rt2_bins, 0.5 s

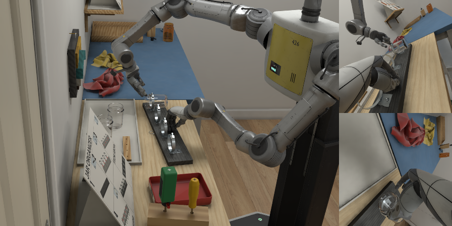R 468 -557 93, -44 47 -77, -21 -88 -42, 42, tips 12 10 134, 17 88 135, 7 48 67, -11 46 60. L 416 -306 33, 9 -25 -96, -31 91 -27, 0, tips 19 -55 131, 24 -62 136, 6 -48 131, -11 -55 131. Camera 1207 1177 968, -41 -79 -46, -90 43 6

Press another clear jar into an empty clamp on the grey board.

0 142 126 146 128 77 142 99 127 118 128 128 140 128 128 127 137 128 126 136 128 128 128 128 128 128 255 128 128 128 128 128 128 128 128 128 128 128 128
